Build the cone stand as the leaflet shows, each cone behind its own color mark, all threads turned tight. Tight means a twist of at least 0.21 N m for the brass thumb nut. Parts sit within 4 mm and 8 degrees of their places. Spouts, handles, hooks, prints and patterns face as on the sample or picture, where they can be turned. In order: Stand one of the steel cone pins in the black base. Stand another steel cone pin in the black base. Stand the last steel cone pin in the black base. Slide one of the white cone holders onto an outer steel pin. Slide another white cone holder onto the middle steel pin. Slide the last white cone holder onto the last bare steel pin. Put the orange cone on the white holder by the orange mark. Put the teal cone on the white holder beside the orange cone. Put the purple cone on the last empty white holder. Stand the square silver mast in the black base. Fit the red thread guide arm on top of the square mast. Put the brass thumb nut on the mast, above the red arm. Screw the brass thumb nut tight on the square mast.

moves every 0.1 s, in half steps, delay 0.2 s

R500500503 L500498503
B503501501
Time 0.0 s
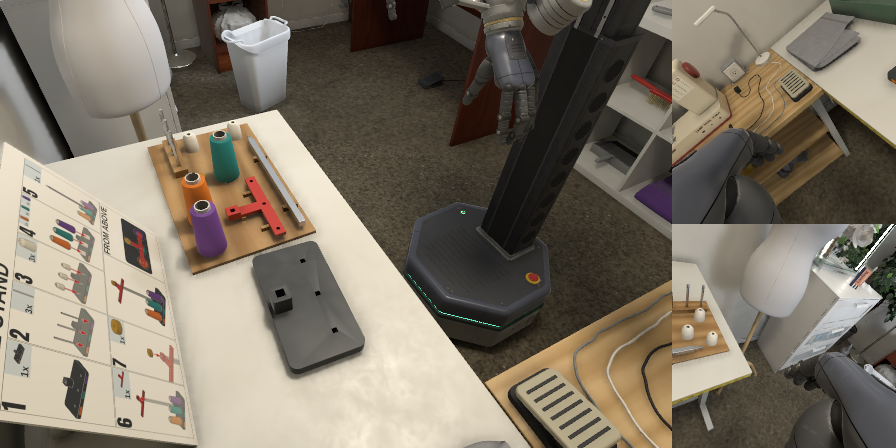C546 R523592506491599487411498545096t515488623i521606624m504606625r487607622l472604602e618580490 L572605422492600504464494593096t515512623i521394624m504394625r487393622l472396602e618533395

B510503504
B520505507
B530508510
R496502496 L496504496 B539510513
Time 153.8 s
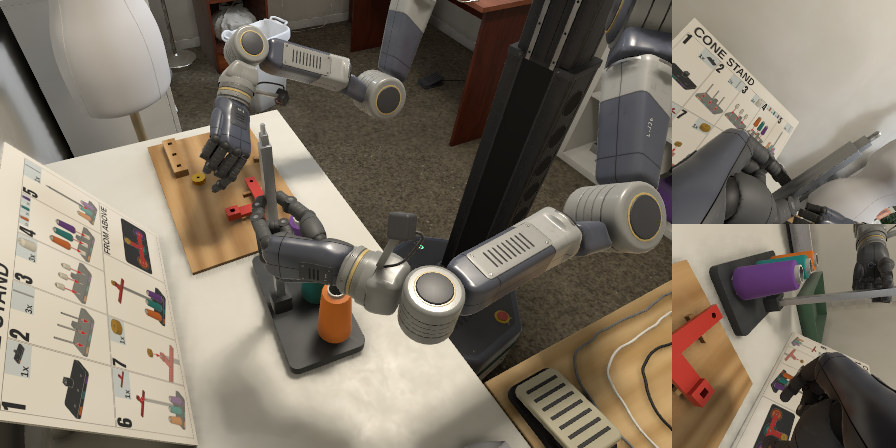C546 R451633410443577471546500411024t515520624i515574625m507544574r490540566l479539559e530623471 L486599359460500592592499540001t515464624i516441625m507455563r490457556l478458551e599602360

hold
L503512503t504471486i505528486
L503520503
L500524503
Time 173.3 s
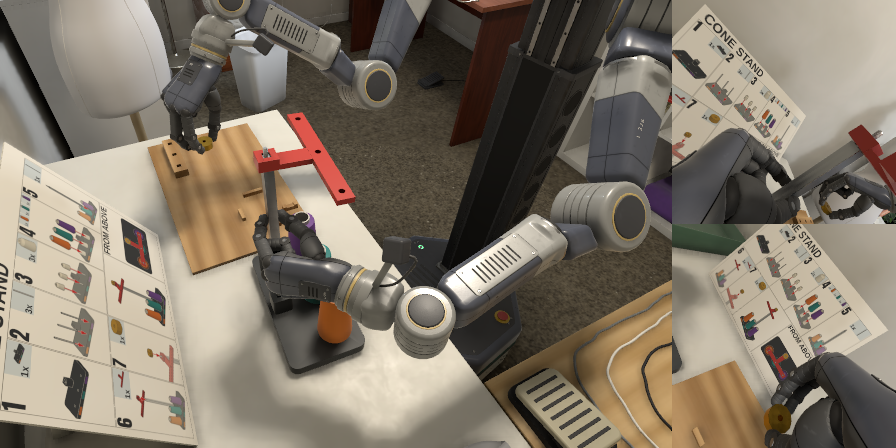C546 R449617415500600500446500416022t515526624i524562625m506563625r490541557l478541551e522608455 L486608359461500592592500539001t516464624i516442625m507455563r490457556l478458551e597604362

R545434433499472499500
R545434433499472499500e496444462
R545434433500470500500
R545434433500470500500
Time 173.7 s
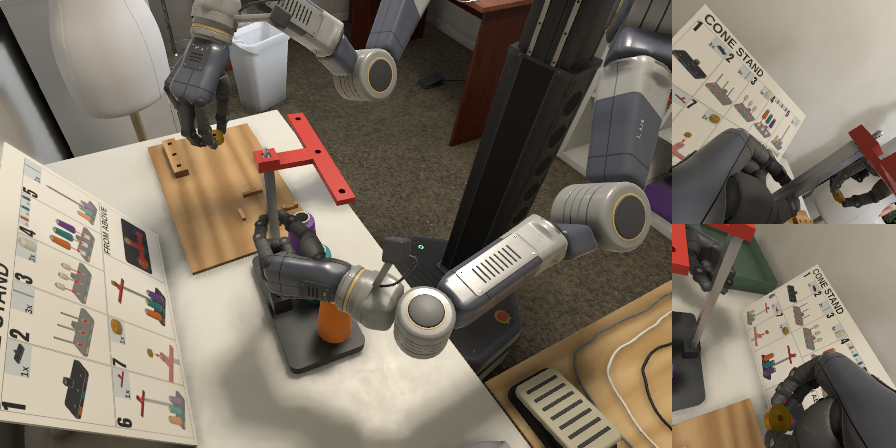C546 R459602400500600500465500406021t515526624i524562625m506563625r490542556l478541551e520599447 L486608359461500592592500539001t516464624i516442625m507455563r490457556l478458551e597604362

R544436435499472499500
R545436433499472499500
R545434433500472500500
R545436433499472501500
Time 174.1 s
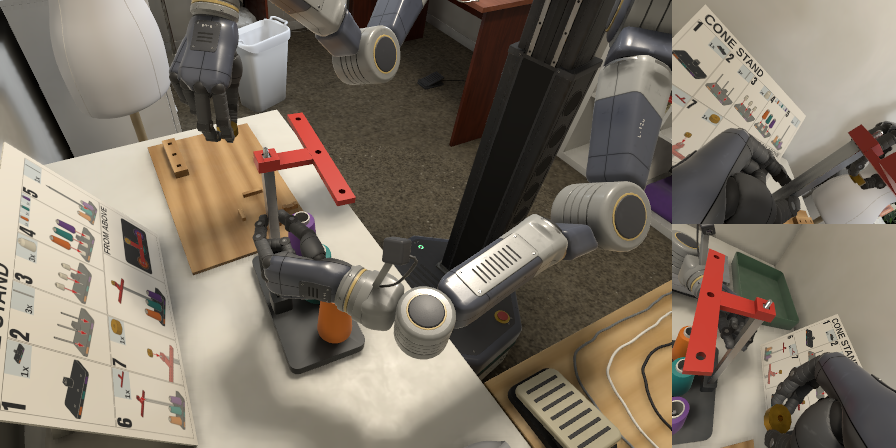C546 R469588385500600500487500401021t515526624i524562625m506563625r490542556l478541551e519586440 L486608359461500592592500539001t516464624i516442625m507455563r490457556l478458551e597604362

R547440432497470500500
R545448433499470499500
R538472445499476499500
R527500460497482500500
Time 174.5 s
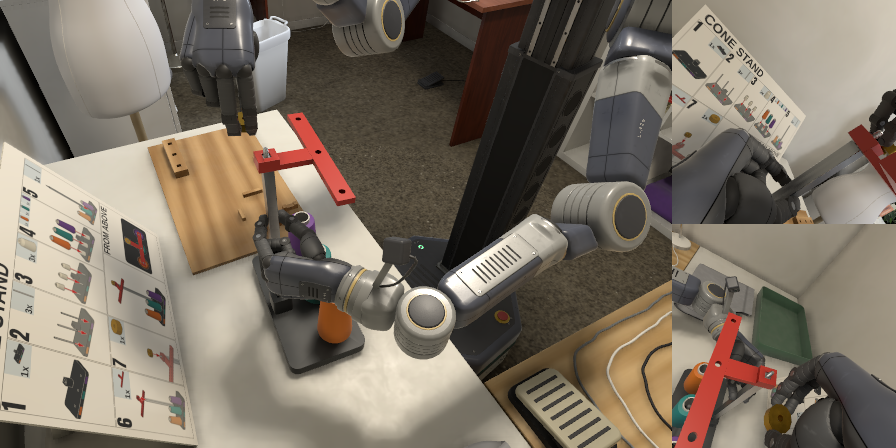C546 R479575370500600501509501400021t515526624i524562625m506563625r490542556l478541551e519570435 L486608359461500592592500539001t516464624i516442625m507455563r490457556l478458551e597604362

R514508478
hold
R500500503500500500500
hold
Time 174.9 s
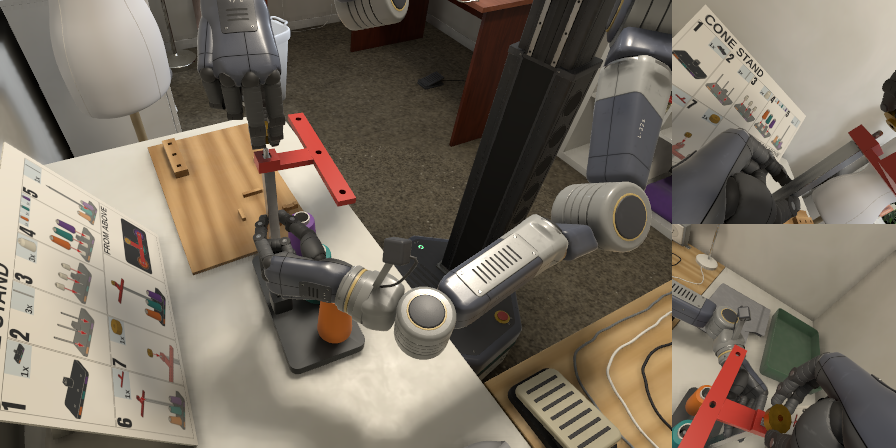C546 R486572360500600500523500403021t515526624i524562625m506563625r490542556l478541551e519560434 L486608359461500592592500539001t516464624i516442625m507455563r490457556l478458551e597604362

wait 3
R499500504
R498500506
hold
Rt501519495r500501500
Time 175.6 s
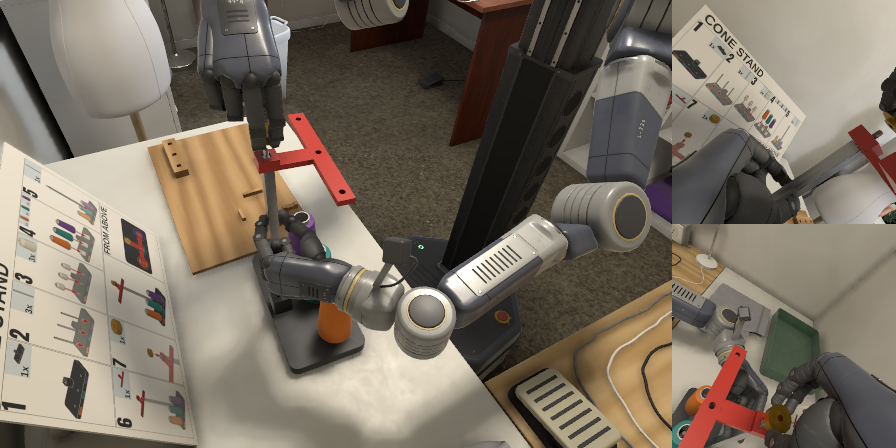C546 R486572360500600500523500403021t515526624i524562625m506563625r490542556l478541551e519560434 L486608359461500592592500539001t516464624i516442625m507455563r490457556l478458551e597604362

hold
hold
R501506501
R503512500
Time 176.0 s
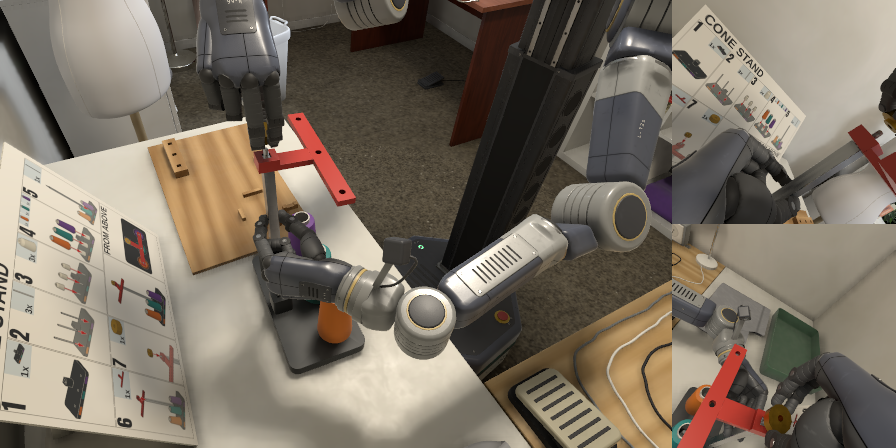C546 R485572360500600500523500403022t514526624i524562625m506563625r490542556l478541551e519560434 L486608359461500592592500539001t516464624i516442625m507455563r490457556l478458551e597604362

R503514500
R501512501
R502512504
R502512504
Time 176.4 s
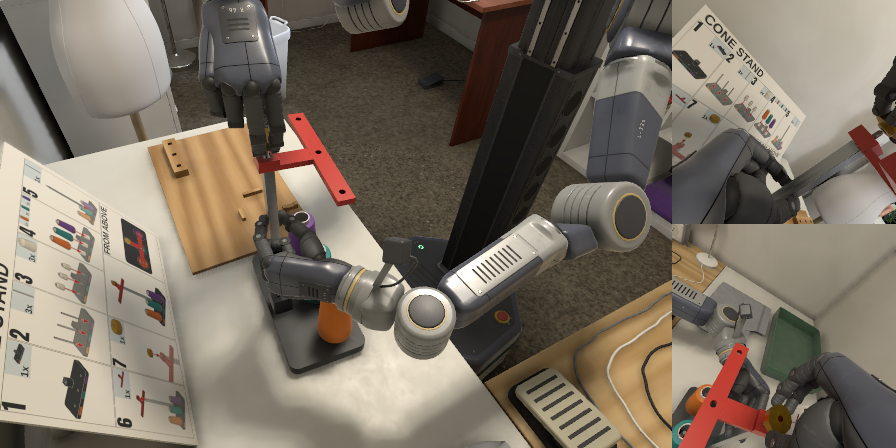C546 R486574360500600500523500403022t514526624i524562625m506563625r490543556l478541551e520562434 L486608359461500592592500539001t516464624i516442625m507455563r490457556l478458551e597604362

R500508503
hold
hold
Rt502518495m501493497
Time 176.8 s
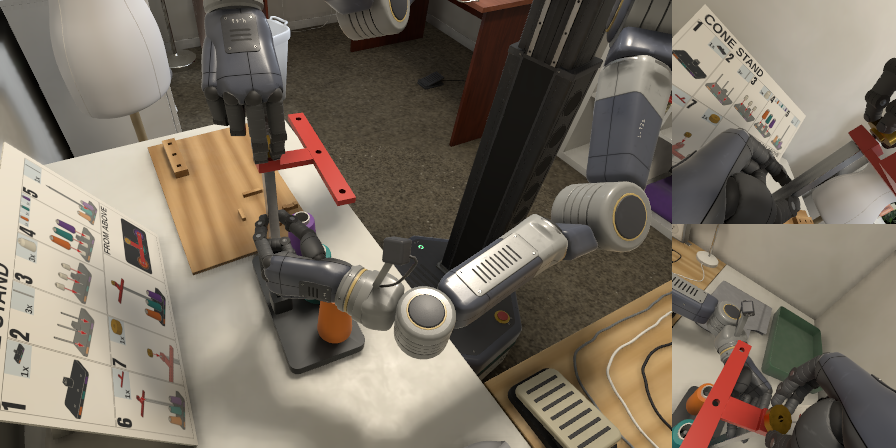C546 R486576360500600500523500403022t514526624i524562625m506562625r490543556l478541551e520564434 L486608359461500592592500539001t516464624i516442625m507455563r490457556l478458551e597604362

R500500503500508500500
R500500503500542500500t502516496i498491497m500494498
R500500503500580500500e550556486
R500500503500600500500t503515497
R501500501500608500500
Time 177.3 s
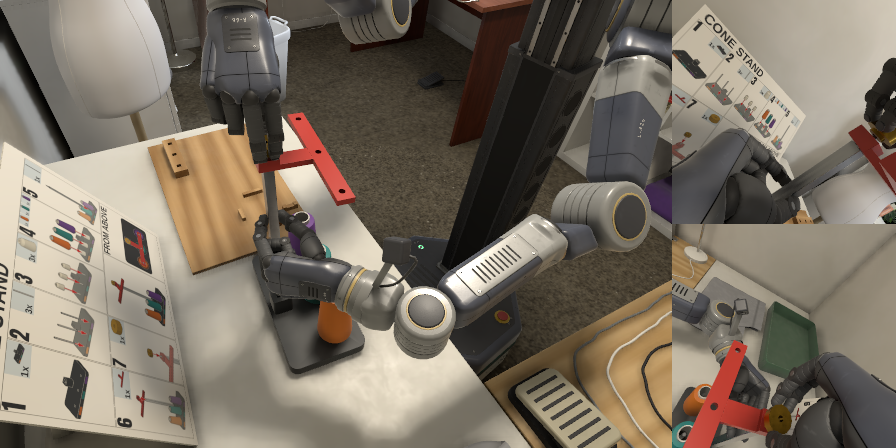C546 R486576360500600500517500401022t513526624i524562625m507563625r490543556l478541551e522567433 L486608359461500592592500539001t516464624i516442625m507455563r490457556l478458551e597604362

R501500501501610501500i499492498
R500502503501610501500
R500502503500608500500t504514496
R500502503500604500500t504513497m500494498
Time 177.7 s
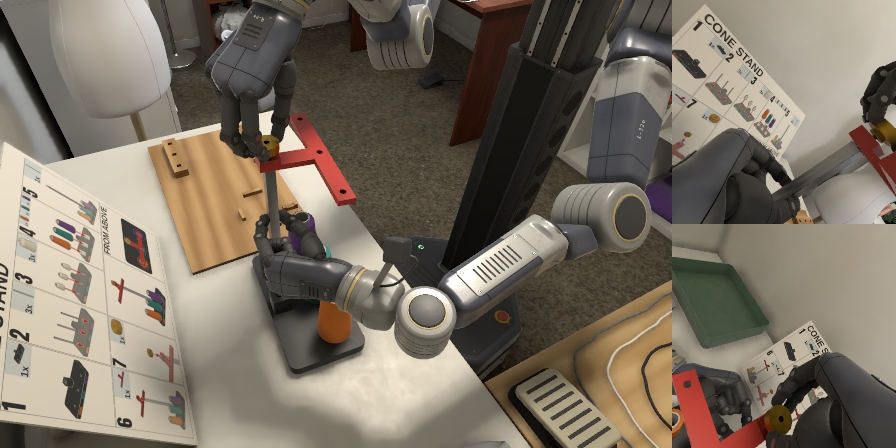C546 R486576360500600500437500423022t513526624i523562625m506563625r490543556l478541551e533575430 L486608359461500592592500539001t516464624i516442625m507455563r490457556l478458551e597604362

R500502503501572501500t502506499i499496499m500497499
R500500503501530501500t499500500i500501500m500501500
R500502503500478500500t499498500i500502500m500502500
R500502503501432499500t500497500i500503500m500503500
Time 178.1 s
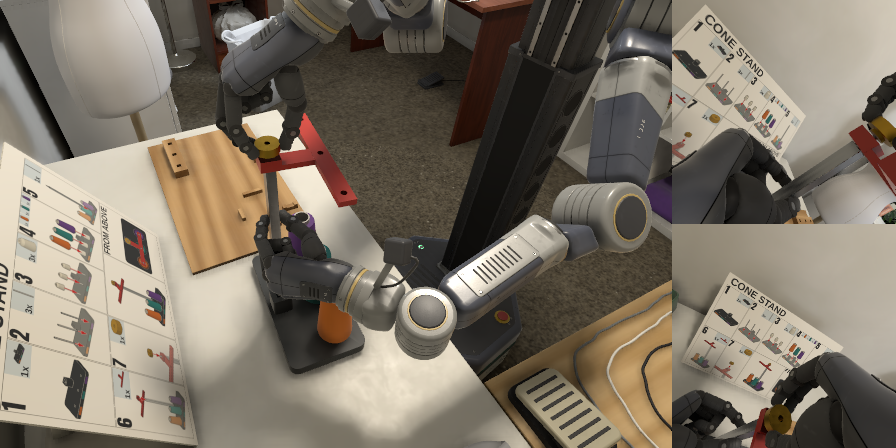C546 R486576360500600500402500482023t514525624i524562626m506563625r490543556l478541551e536566428 L486608359461500592592500539001t516464624i516442625m507455563r490457556l478458551e597604362

R500502503501408499500t500496500i500503500m500503500
R499498504500396500500t501496500i500508500m500506500r500498502l500499502
R499498504500392500500t501498500i500506500r500499504l500499503
R499498504500390500500t502500500r500499503l501497504
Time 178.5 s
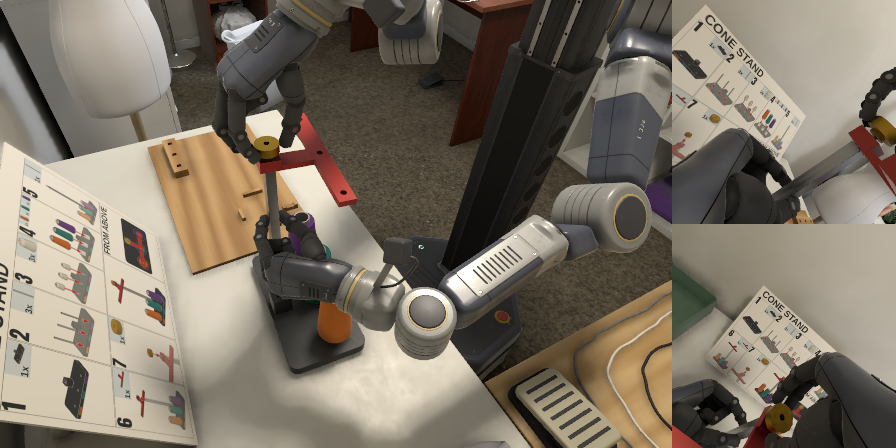C546 R486577360500600501416500446029t513522625i524566626m506567625r490543556l478541551e535573429 L486608359461500592592500539001t516464624i516442625m507455563r490457556l478458551e597604362

R499498501499390499500t502507500i500494500m500495500r500499508l501498507
R499500501499390499500t501507500 Lt498471487
R500498503499412499500t500506500i500493500m500494500
R500498506499456499500t499500500i500493500m500494500
